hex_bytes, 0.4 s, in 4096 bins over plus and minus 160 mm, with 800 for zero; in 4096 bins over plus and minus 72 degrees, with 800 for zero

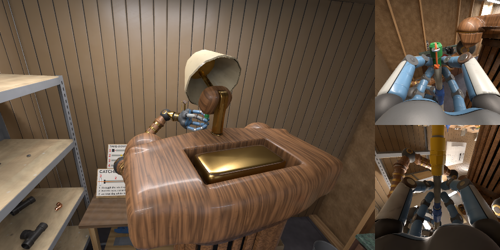R 140 611 998, -73 -1 -68, 49 -71 -51, 27, tips 0 -25 177, 23 1 177, 2 22 178, -23 -2 178. L 134 398 998, 91 -3 -42, -33 -68 -66, 25, tips 0 23 177, 22 -4 177, 2 -21 177, -23 3 177. Base. Camera 1127, 2 39 92, 100 -5 0

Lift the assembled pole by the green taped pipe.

7FE805805800800800F06800800800800800800800800800800800800800800800800800800F28800800800800800800800800800800800800800800800
